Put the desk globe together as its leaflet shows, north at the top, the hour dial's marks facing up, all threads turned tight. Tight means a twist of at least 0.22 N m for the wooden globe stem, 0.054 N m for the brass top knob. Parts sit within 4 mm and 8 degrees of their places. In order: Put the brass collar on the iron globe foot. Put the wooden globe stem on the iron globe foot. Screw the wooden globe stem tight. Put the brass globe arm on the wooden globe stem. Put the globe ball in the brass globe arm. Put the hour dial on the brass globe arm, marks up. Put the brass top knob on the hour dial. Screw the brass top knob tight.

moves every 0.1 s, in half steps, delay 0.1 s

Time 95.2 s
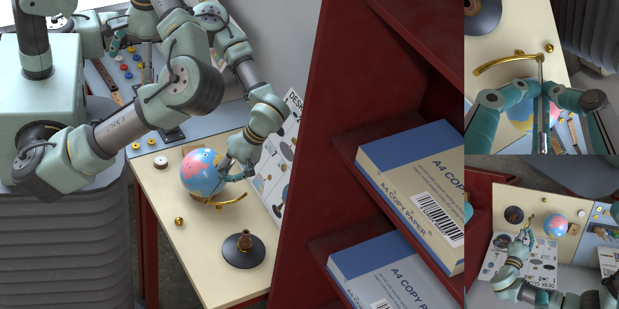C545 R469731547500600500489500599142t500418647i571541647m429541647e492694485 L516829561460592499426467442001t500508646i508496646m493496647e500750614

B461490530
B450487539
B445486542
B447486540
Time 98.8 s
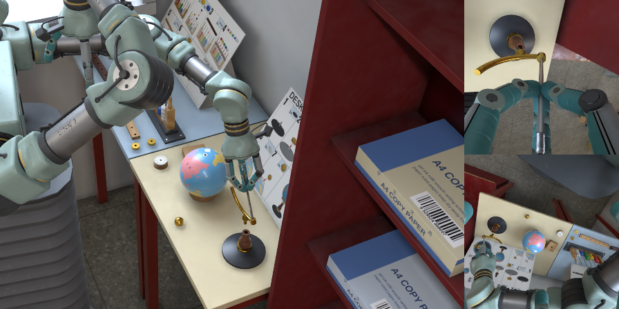C545 R437731544500600500473500596142t500418647i571541647m429541647e470694487 L530820544522593470590469469001t500508646i508496646m493496647e460755604

hold
hold
L496496501500500498500
hold
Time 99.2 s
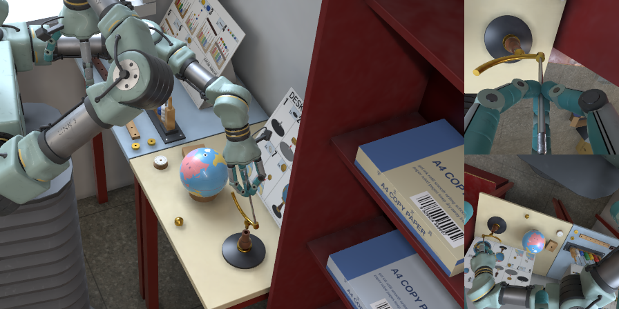C545 R437731544500600500473500596142t500418647i571541647m429541647e470694487 L531823544523592469591468474001t500508646i508496646m493496647e460758603

hold
hold
L496500499
L496504499496500499500
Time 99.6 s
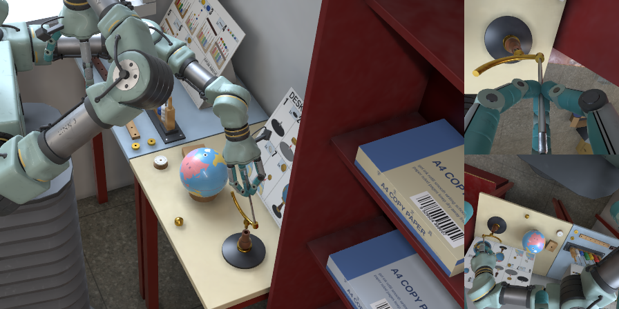C545 R437731544500600500473500596142t500418647i571541647m429541647e470694487 L530823544524592469591468474001t500508646i508496646m493496647e460758603

L496510499494500499500
L498512502494500499500
L496512501496500499500i488508493
L496512501
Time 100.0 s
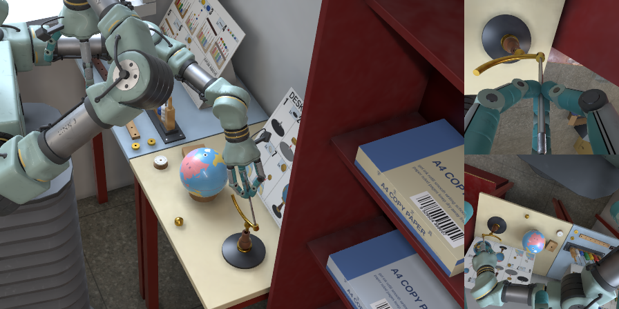C545 R437731544500600500473500596142t500418647i571541647m429541647e470694487 L531825544524591467591467475001t500508646i508496646m493496647e459760604

L496512499
L496512497
L496514499
L496496499
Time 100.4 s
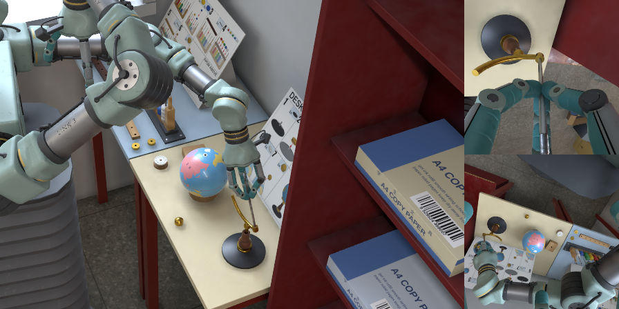C545 R437731544500600500473500596142t500418647i571541647m429541647e470694487 L531826544524591466591466475000t500508647i508497646m493496647e459761604

hold
hold
hold
hold
